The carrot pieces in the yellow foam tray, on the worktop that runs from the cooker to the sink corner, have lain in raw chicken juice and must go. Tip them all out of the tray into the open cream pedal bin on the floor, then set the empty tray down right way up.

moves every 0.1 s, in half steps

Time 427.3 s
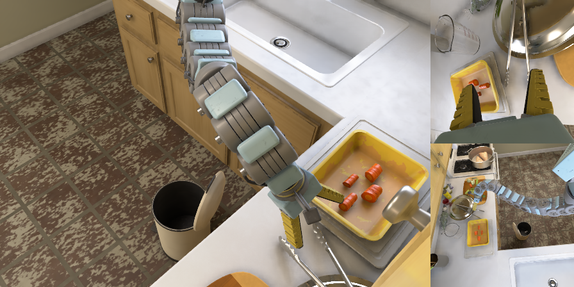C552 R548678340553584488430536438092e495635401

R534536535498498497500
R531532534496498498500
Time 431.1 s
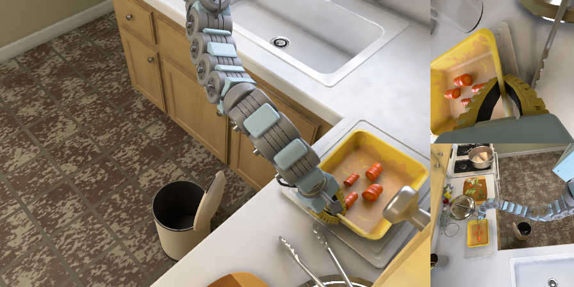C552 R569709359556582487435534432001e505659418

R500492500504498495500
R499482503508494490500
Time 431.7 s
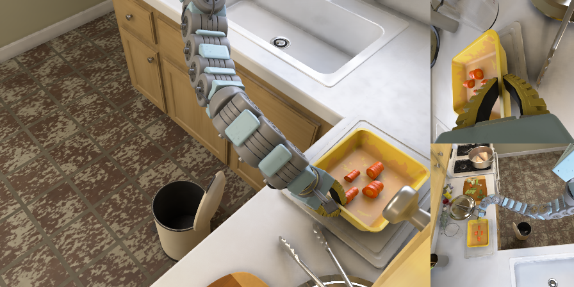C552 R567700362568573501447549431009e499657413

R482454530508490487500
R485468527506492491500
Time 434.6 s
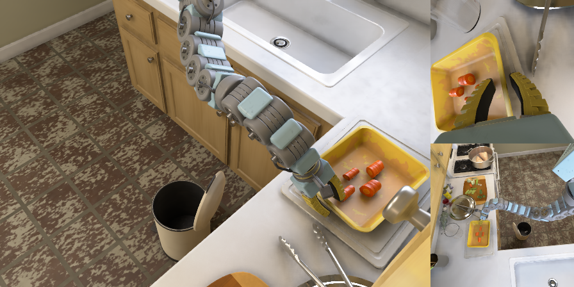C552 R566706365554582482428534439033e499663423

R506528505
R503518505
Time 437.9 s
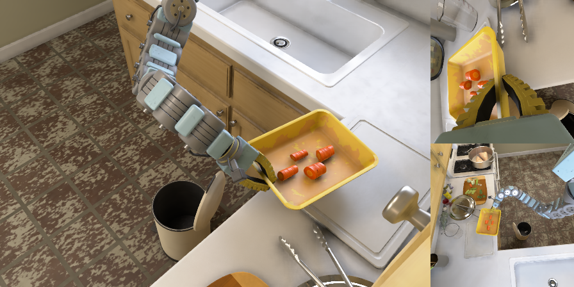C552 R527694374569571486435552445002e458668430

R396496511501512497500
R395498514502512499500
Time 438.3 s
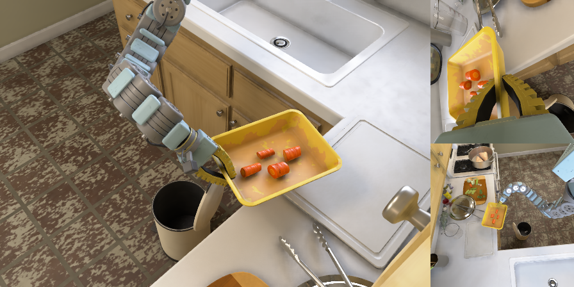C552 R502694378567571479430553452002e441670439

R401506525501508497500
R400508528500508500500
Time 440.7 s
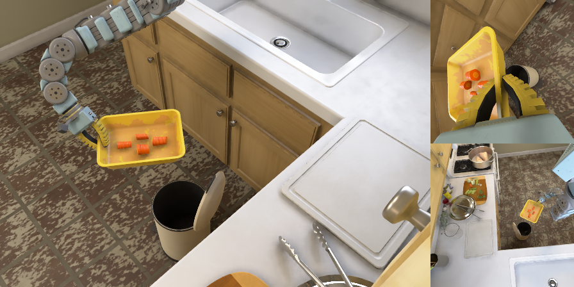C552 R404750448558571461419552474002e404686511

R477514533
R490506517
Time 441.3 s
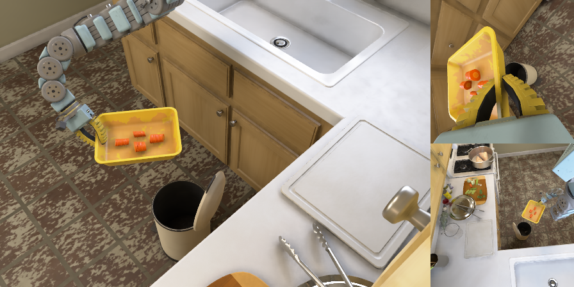C552 R402752451558572462419552474002e403686513

R486514505504498509500
R480520506506496515500
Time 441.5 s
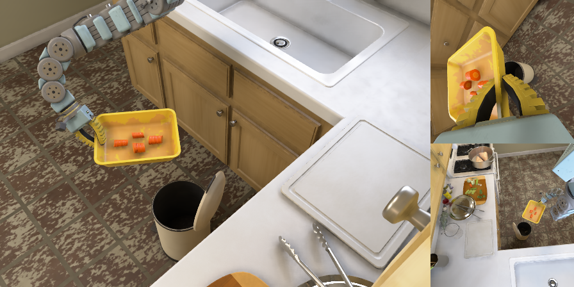C552 R400754452555575464417548474002e403686512

R476524507508494519500
R473532507510492525500
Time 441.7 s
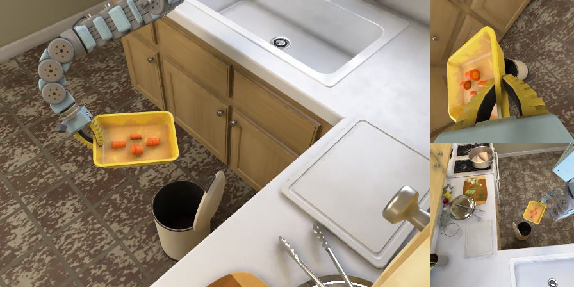C552 R397757453550581468414542473002e403685511

R472538502510492529500
R482542495510492532500
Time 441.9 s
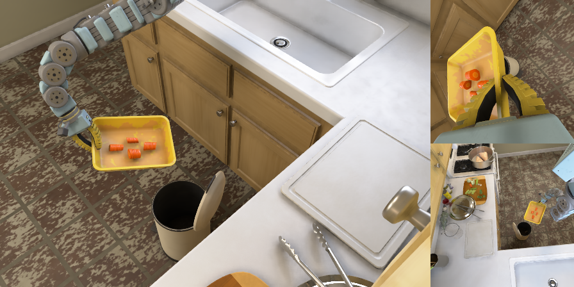C552 R394762453541587473410533472002e404685510

R491544487511492534500e518500488
R504548485511490534500e523504487
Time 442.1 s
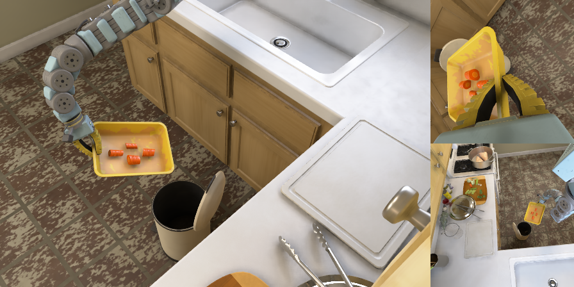C552 R394765452533592477408526470002e406685508

R509548482509490535500e527510486
R517546476508492533500e530512484
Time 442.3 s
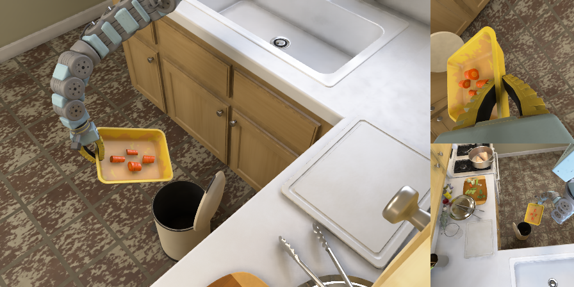C552 R394771450521596482407514467002e409686506

R526546475507492534500
R536542471507488534500
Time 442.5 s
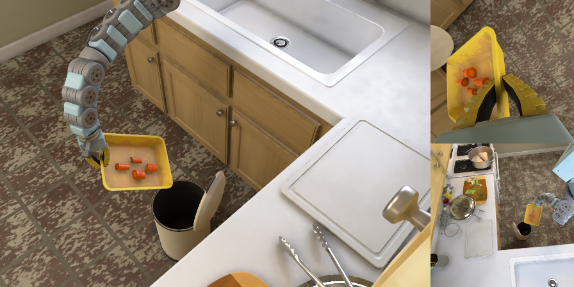C552 R398777446506599486407500463002e412688504

R542538473505488533500
R542532473504490531500
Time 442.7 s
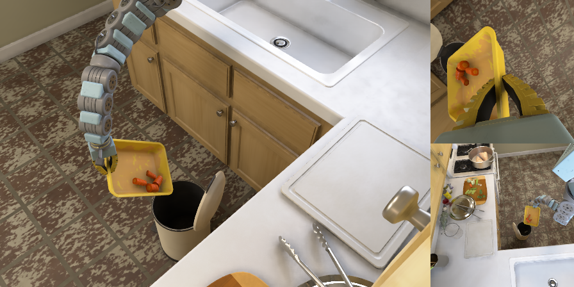C552 R402781443494599488410490459002e417690501

R543528478503490529500
R546522478502490528500
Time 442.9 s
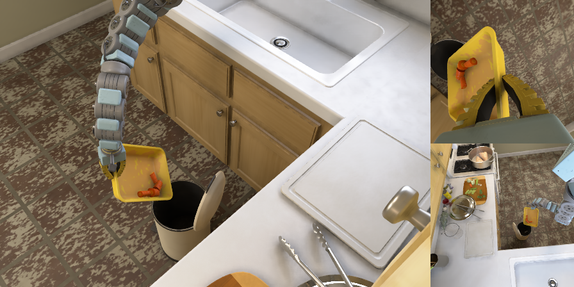C552 R407785441483598489413480455002e421693499

R543518478501490526500
R542514480499490527500
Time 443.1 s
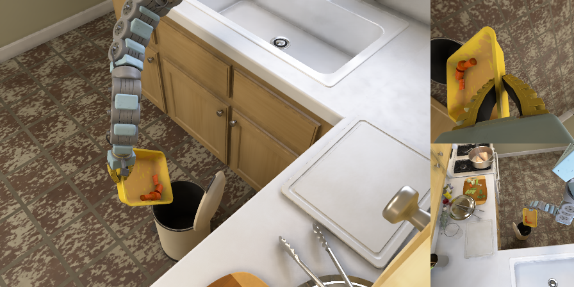C552 R412786438473596488418471452001e426697497

R540510484499492527500
R543506488499492527500
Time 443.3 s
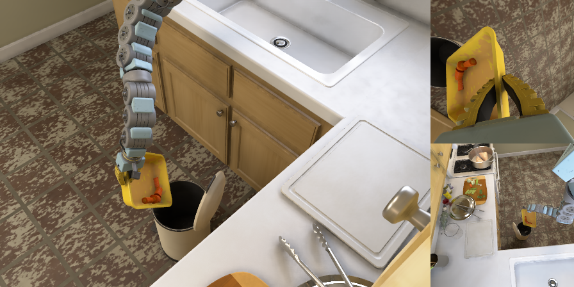C552 R417788436464592486423462449001e432700496

R544500487498492528500
R547494487497492531500
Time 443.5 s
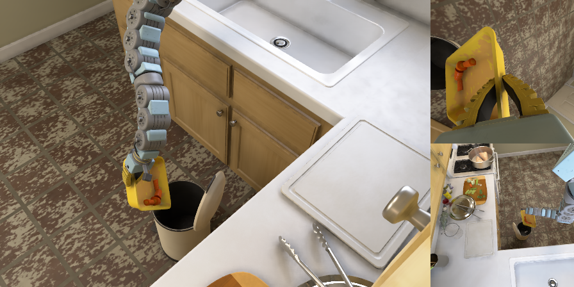C552 R422787435454587484429453447001e438703495

R550490488495492532500
R551486489494492533500
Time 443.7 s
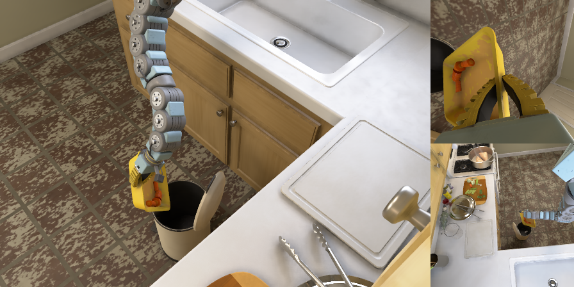C552 R428786434444580480438443446001e445706494

R550486492495492535500
R550486492494490533500
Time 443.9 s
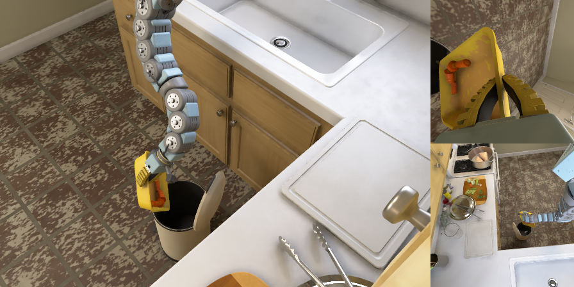C552 R433785433435572476448434446001e452709493

R550486495492490535500
R549486498492490535500
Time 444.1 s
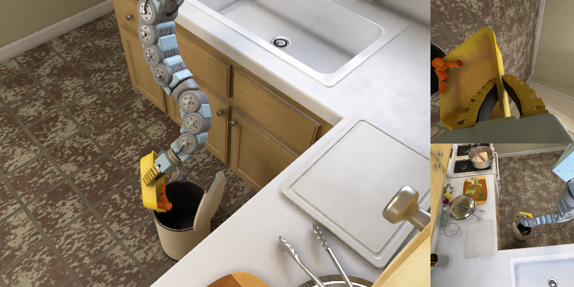C552 R438783433427562471459426446001e460712493

R555486496492490535500
R557486497493488532500
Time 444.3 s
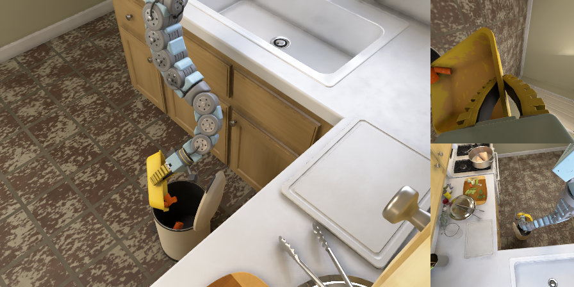C552 R445782432421551466472420447001e468714493

R557484502493486532500
R557482505492484530500
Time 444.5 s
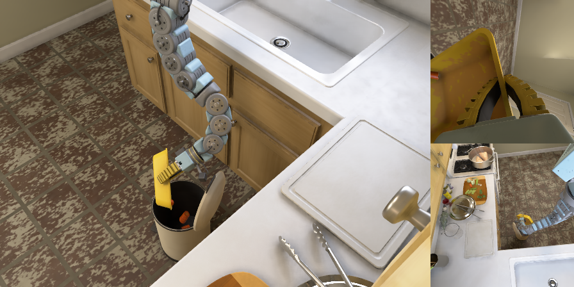C552 R451780433418540459484416448001e476716493

R559482505494484526500
R547484509496486522500
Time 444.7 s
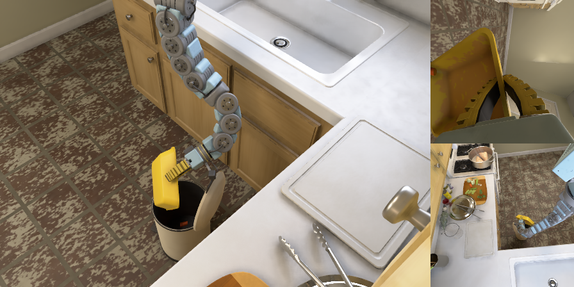C552 R456778433417533455493414449001e483717494

R542482505495488518500
R529486504496492515500
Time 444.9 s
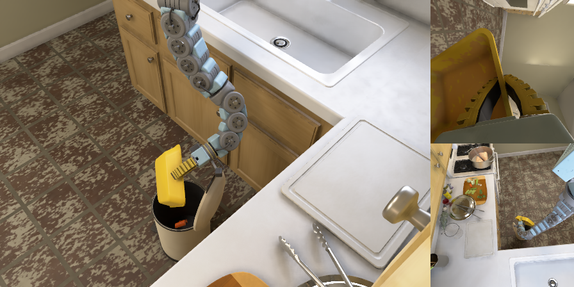C552 R461776434418525449503413451001e488717496

R521492505498494511500
R511496502499496506500
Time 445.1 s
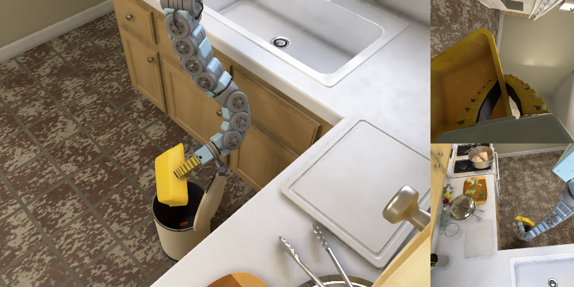C552 R463775435418522447508413452001e491718496

hold
R502500499
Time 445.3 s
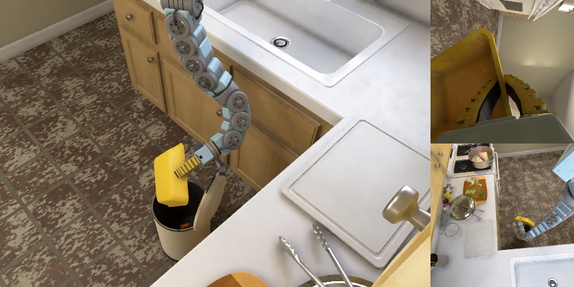C552 R463775435418521447508413452001e492718496

hold
hold
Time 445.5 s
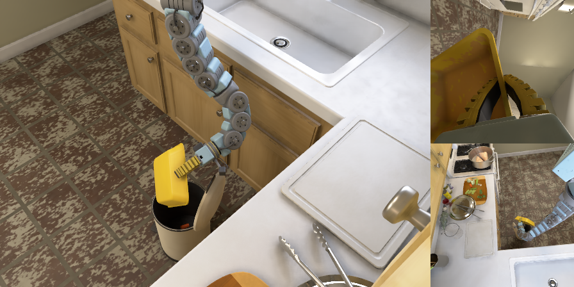C552 R464775435418521447508413452001e492718496

hold
hold
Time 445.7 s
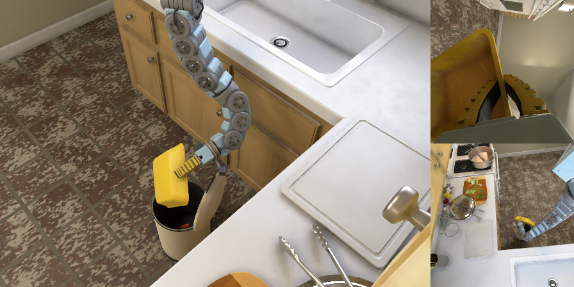C552 R464775435418521447508413452001e492718496

hold
hold
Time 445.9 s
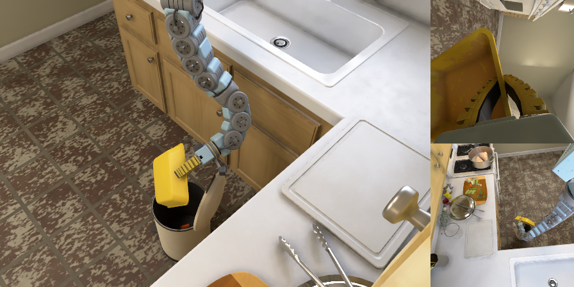C552 R464775435418521447508413452001e492718496

hold
hold
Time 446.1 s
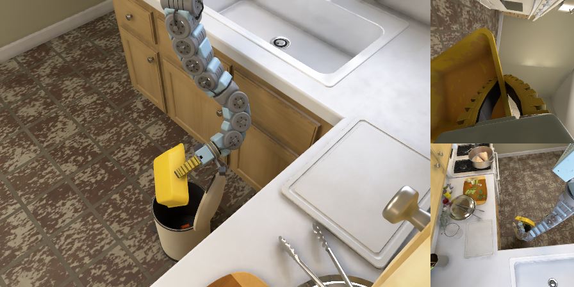C552 R464775435418522447508413452001e492718496

hold
hold
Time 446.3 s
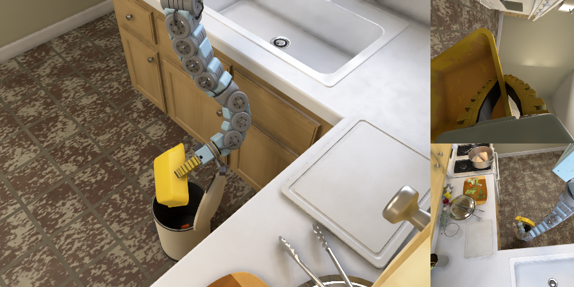C552 R464775435418521447508413452001e492718496

hold
hold
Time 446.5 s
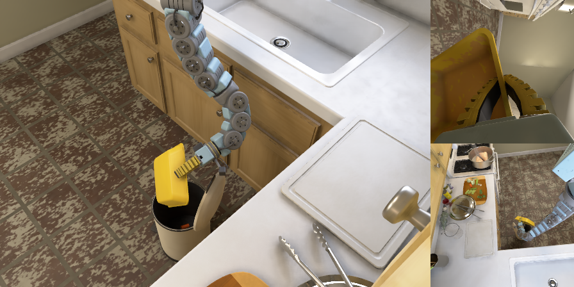C552 R464775435418522447508413452001e492718496

hold
hold
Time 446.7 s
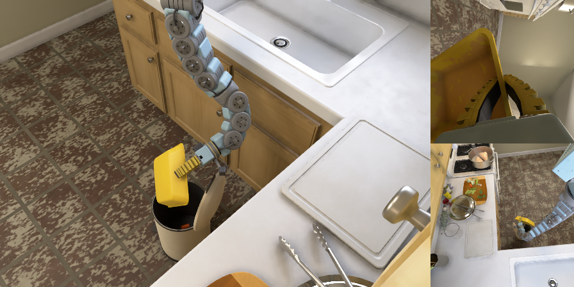C552 R464775435418522447508413452001e492718496

hold
hold
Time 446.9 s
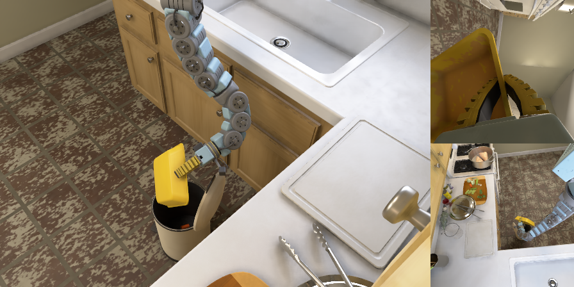C552 R464775435418522447508413452001e492718496

hold
hold
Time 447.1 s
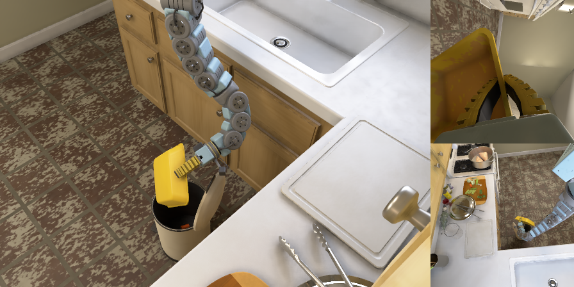C552 R464775435418522447508413452001e492718496

hold
hold
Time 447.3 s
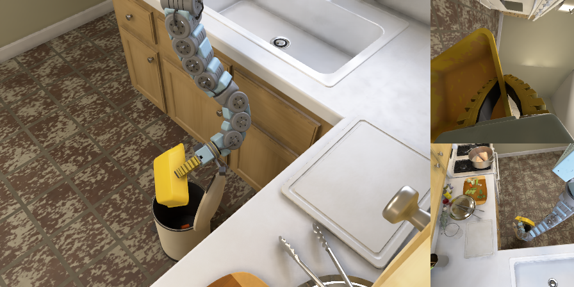C552 R464775435418522447508413452001e492718496

R487508495505502494500
R473520489510502486500
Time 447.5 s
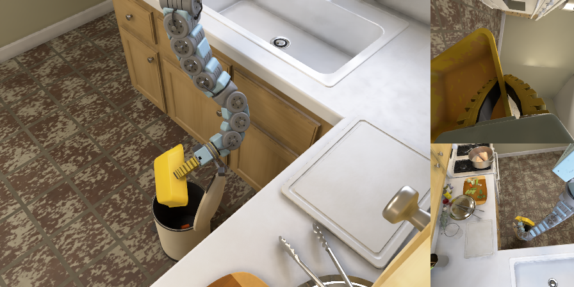C552 R463776434418524448506413451001e490718496

R461524486512500479500
R457524486515498473500
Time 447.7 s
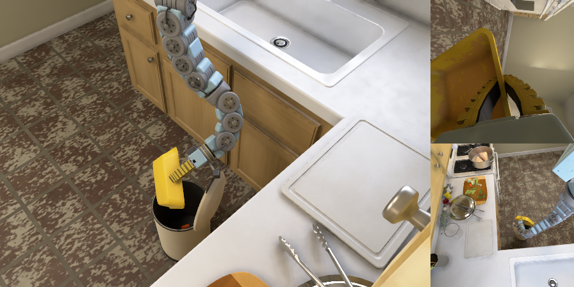C552 R459778433420533450499415447001e484717495

R455520485517494469500
R461516486519492468500
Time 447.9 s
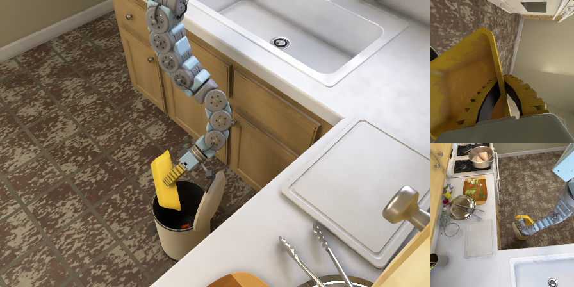C552 R453781430427548452488421440001e473716496

R464510493519490468500
R467506498517490469500
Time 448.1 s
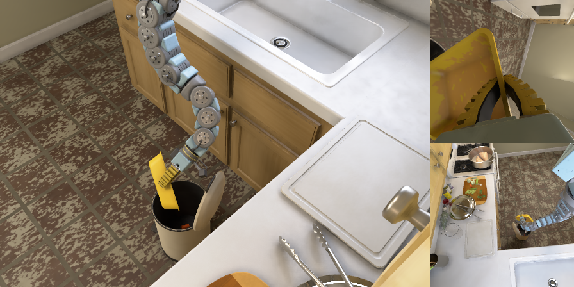C552 R450782430433557453483426435001e463713496

R470502506518490470500
R475498510520490469500
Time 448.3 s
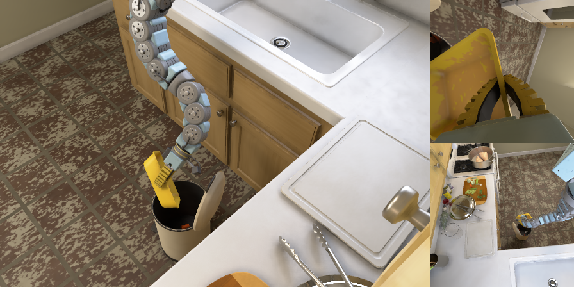C552 R447782430444570456476435428001e454710498

R482492512518490470500
R490488517518490470500
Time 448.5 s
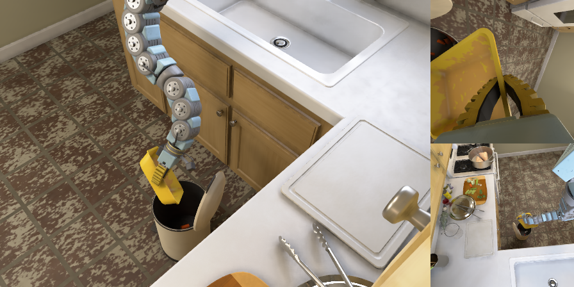C552 R445781431451577459472441424001e446705499

R500482517518490473500
R507478517517490476500
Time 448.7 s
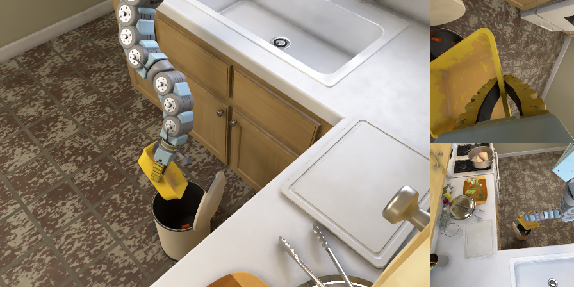C552 R446779434463586463469452418001e440701500

R517474517517492476500
R524468517516492474500
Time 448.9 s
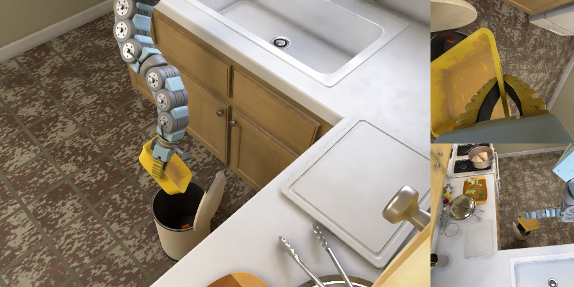C552 R447776435470590467468458415001e436696500

R535464515516492474500
R541462510516492474500
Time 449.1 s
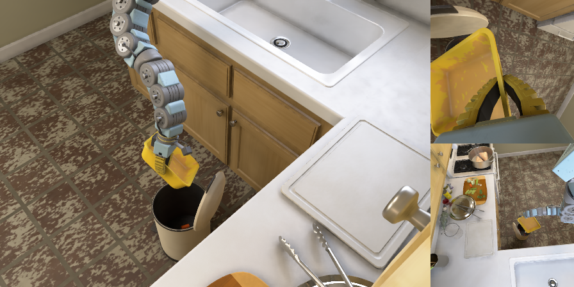C552 R452771437482595473467469411001e433691499

R558454499514494471500
R569448491513496467500
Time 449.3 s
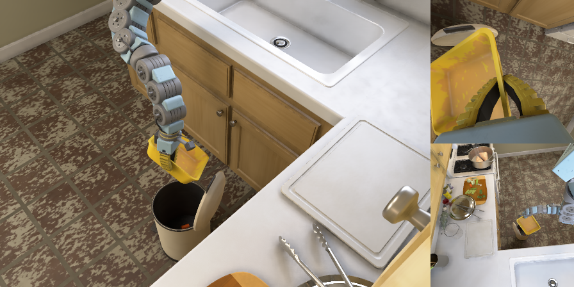C552 R457767437491597476466475409001e432687498

R576442479509498464500
R579436467507500464500
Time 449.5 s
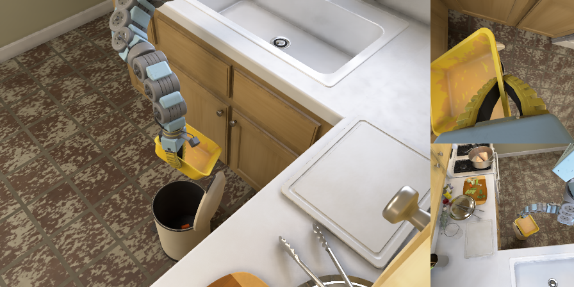C552 R465761435504598480464482408001e432685495

R580436464507500464500
R575432458505500465500
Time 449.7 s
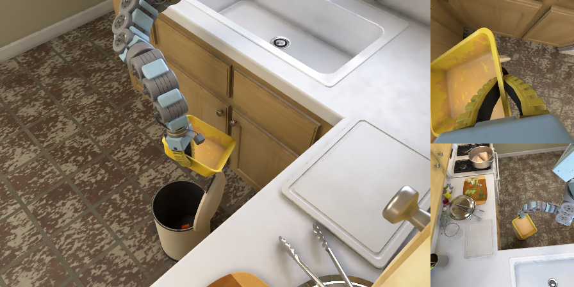C552 R474753432517597482462490408001e433685492

R573430455503502466500
R570428457503502466500
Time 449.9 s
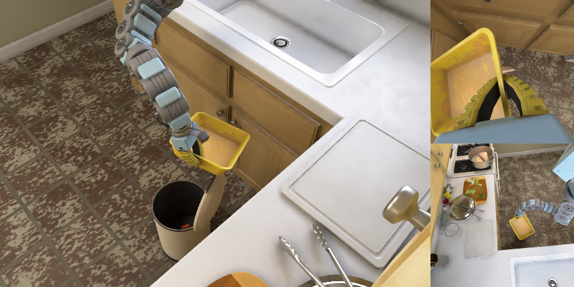C552 R482746427529594483461496408001e435686488

R567424456502502467500
R567424459502502467500
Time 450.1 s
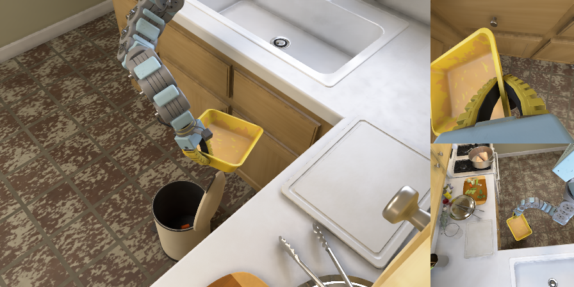C552 R490737422540590484460502409001e437686483

R565422457500504468500
R562420460501504470500e518498456
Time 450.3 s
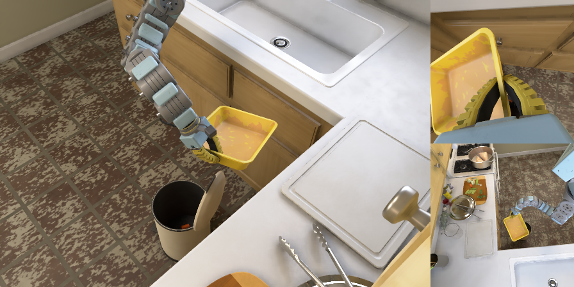C552 R499726416553583483459508409001e440687479

R560420464501502473500e508488451
R560418461499502474500e513488452
